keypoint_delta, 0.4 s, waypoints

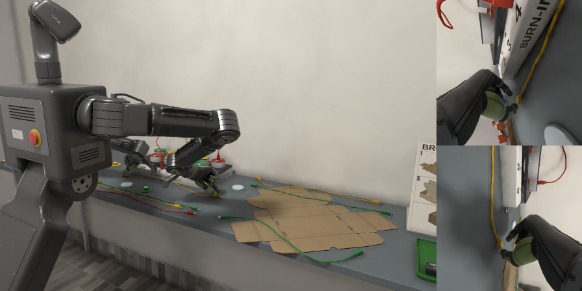R -9 512 1192, 71 69 -12, 17 -2 98, 9, tips 15 30 125, 16 64 126, 6 44 74, -10 40 66, -21 39 60. L -436 510 1426, -71 69 16, -20 2 -98, 9, tips 15 -30 124, 15 -64 125, 6 -43 74, -10 -40 66, -21 -39 60. Base. Camera 1339, 0 26 97, 100 0 0

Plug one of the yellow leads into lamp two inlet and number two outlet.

R500513500t500500500i500500500m500500500r500500500l501500499 L500515501500500492500499501t500501500i500500500m500500500r500500500l500500500 B500500500
